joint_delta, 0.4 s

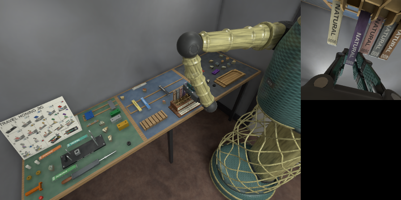R joints 101 -12 6 126 76 105 23, 528 -313 186, 53 -84 8, 84 53 0, 24. Torso joints 826. Base. Camera 714 568 954, 8 -70 -71, -99 0 -11

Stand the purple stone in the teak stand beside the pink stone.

R494503497494491491497492 B500500500
